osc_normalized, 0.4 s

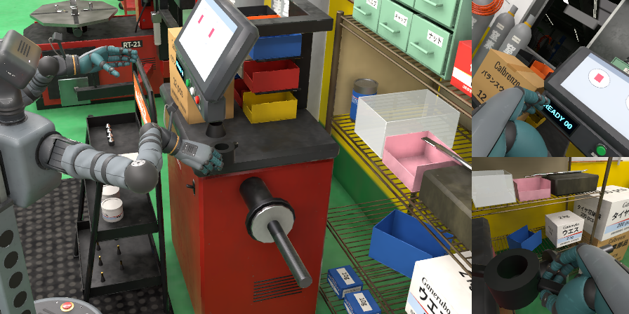R 380 -436 860, 62 -7 -78, 3 -99 11, 12, tips 16 39 122, 23 66 125, 4 66 123, -9 30 78, -21 39 59. L 388 -131 1113, 20 -96 -19, -97 -17 -20, 96, tips 15 12 123, 21 -106 124, 4 -106 125, -13 -107 122, -28 -104 102. Camera -916 -1217 1776, 76 41 -51, 48 -88 1

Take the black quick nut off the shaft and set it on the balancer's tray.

[0.395, 0.192, -0.042, 0.046, -0.095, -0.069, 1.00, 0.000, 0.000, 0.000, 0.000, 0.000, 0.000, 0.000, 0.000, 0.000, 0.000, 0.000, 0.000, 0.000, 0.000, 0.000, 0.003, 0.000, -0.001, 0.000, 0.000, 0.000, -1.00, 0.000, 0.000, 0.000, 0.000, 0.000, 0.000, 0.000, 0.000, 0.000, 0.000, 0.000, 0.000, 0.000, 0.000, 0.000]
